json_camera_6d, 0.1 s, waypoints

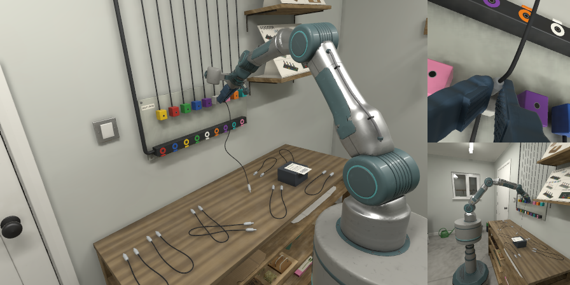R 34 -211 1286, -47 53 71, -67 31 -68, 8. Base. Camera 716, -9 -93 -35
{"arm": {"position": [0.034, -0.211, 1.286], "rotation": [0.575, 0.792, -0.206, -0.668, 0.309, -0.677], "gripper": 0.008}, "base": [0.000, 0.000, 0.000]}

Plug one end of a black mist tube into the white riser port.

{"arm": {"position": [0.030, -0.213, 1.291], "rotation": [0.563, 0.805, -0.189, -0.674, 0.315, -0.668], "gripper": 0.000}, "base": [0.000, 0.000, 0.000]}
